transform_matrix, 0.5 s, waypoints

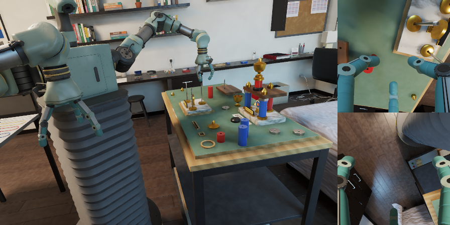R 354 -146 234, 0 0 -100, 0 100 0, 142, tips 0 -82 147, 71 41 147, -71 41 147. L 130 712 178, 0 -1 -100, 17 -99 1, 58, tips 0 37 146, 32 -19 147, -32 -19 146. Base. Camera 929 -271 463, -71 60 -37, 67 74 -10
right matrix: -1.000 0.002 -0.003 0.354 0.002 1.000 0.000 -0.146 0.003 0.000 -1.000 0.234; gripper: 0.142; thumb: 0.000 -0.082 0.147; index: 0.071 0.041 0.147; middle: -0.071 0.041 0.147
left matrix: 0.985 0.172 0.001 0.130 0.172 -0.985 -0.008 0.712 0.000 0.008 -1.000 0.178; gripper: 0.058; thumb: 0.000 0.037 0.146; index: 0.032 -0.019 0.147; middle: -0.032 -0.019 0.146
base: 0.000 0.000 0.000

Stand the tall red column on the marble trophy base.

right matrix: -1.000 0.002 -0.003 0.354 0.002 1.000 0.001 -0.146 0.003 0.001 -1.000 0.234
left matrix: 0.754 0.657 0.002 0.111 0.657 -0.754 0.001 0.804 0.002 0.001 -1.000 0.139
